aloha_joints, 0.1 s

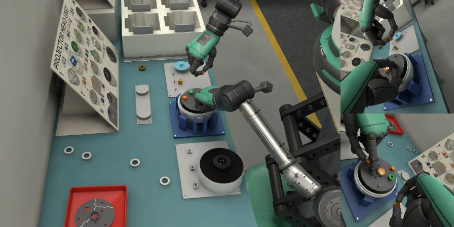R joints 81 59 -80 127 62 -59 31, 443 -87 911, 0 0 -100, 76 65 0, 1, tips 17 35 106, 18 57 108, 7 45 63, -10 42 57, -22 42 51. L joints 32 44 -33 126 64 -71 -13, 412 70 885, 5 -8 -100, -43 90 -9, 0, tips 33 -78 95, 29 -112 120, 5 -40 64, -10 -37 59, -22 -38 55. Torso joints 231. Base. Camera 502 860 1672, 3 -71 -71, -100 -4 0
[0.560, 0.771, -0.568, 2.207, 1.111, -1.247, -0.218, 0.00, 0.033, -0.078, 0.095, 0.029, -0.112, 0.120, 0.005, -0.040, 0.064, -0.010, -0.037, 0.059, -0.022, -0.038, 0.055, 1.414, 1.031, -1.394, 2.214, 1.087, -1.029, 0.540, 0.01, 0.017, 0.035, 0.106, 0.018, 0.057, 0.108, 0.007, 0.045, 0.063, -0.010, 0.042, 0.057, -0.022, 0.042, 0.051, 0.231, 0.000, 0.000, 0.000]

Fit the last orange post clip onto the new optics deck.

[0.582, 0.755, -0.601, 2.191, 1.083, -1.280, -0.206, 0.00, 0.033, -0.078, 0.095, 0.029, -0.106, 0.122, 0.005, -0.040, 0.065, -0.010, -0.038, 0.059, -0.022, -0.038, 0.055, 1.430, 0.901, -1.420, 2.187, 1.017, -1.066, 0.639, 0.00, 0.020, 0.053, 0.095, 0.023, 0.040, 0.097, 0.007, 0.045, 0.063, -0.010, 0.042, 0.057, -0.022, 0.042, 0.051, 0.230, 0.000, 0.000, 0.000]
